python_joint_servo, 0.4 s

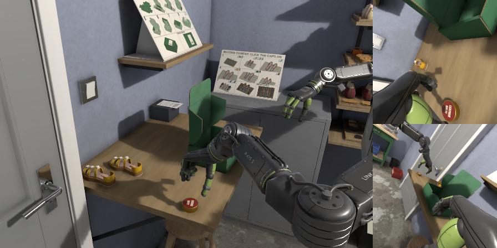R joints 58 102 -62 133 129 -33 -45, 349 -238 1054, 18 29 -94, 54 77 34, 72, tips 15 3 124, 24 90 126, 6 90 125, -10 40 66, -22 39 59. L joints 77 63 -77 110 56 -63 19, 542 299 994, 15 27 -95, -89 46 -1, 72, tips 15 -3 124, 24 -90 125, 6 -90 125, -10 -40 66, -21 -39 60. Torso joints 445. Base. Camera 238 960 1515, 41 -81 -41, -89 -46 1
right.servo_j([1.004, 1.779, -1.087, 2.326, 2.257, -0.576, -0.780])
right.gripper.move(0.072)
right.move_thumb(0.015, 0.003, 0.124)
right.move_index(0.024, 0.090, 0.126)
right.move_middle(0.006, 0.090, 0.125)
right.move_ring(-0.010, 0.040, 0.066)
right.move_little(-0.022, 0.039, 0.059)
left.servo_j([1.348, 1.101, -1.343, 1.912, 0.978, -1.100, 0.326])
left.gripper.move(0.072)
left.move_thumb(0.015, -0.003, 0.124)
left.move_index(0.024, -0.090, 0.125)
left.move_middle(0.006, -0.090, 0.125)
left.move_ring(-0.010, -0.040, 0.066)
left.move_little(-0.021, -0.039, 0.060)
torso.move(0.445)
base.move(0.000, 0.000, 0.000)

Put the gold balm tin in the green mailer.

right.servo_j([1.004, 1.780, -1.088, 2.326, 2.259, -0.576, -0.782])
right.move_ring(-0.010, 0.040, 0.067)
right.move_little(-0.021, 0.039, 0.060)
left.servo_j([1.248, 1.113, -1.367, 1.842, 0.916, -0.972, 0.305])
